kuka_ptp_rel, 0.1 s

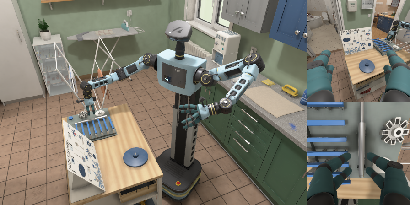R joints 27 52 -13 70 53 -93 112, 477 -509 117, 2 1 -100, -49 -87 -2, 31, tips 19 -24 132, 19 24 131, -19 24 131, -19 -24 131. L joints 25 129 -44 129 30 40 155, 424 277 422, 59 -75 -31, -79 -62 0, 112, tips 19 66 131, 19 -66 131, -19 -66 131, -19 66 131. Torso joints 851. Base. Camera 1239 735 1155, -64 -52 -57, -63 78 -1

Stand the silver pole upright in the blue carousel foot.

R: PTP_REL {A1 -0.06, A2 -0.16, A3 0.04, A4 -0.46, A5 -0.14, A6 0.36, A7 -0.31}
L: PTP_REL {A1 0.04, A2 0.03, A3 -0.05, A4 0.03, A5 0.01, A6 0.01, A7 -0.03}
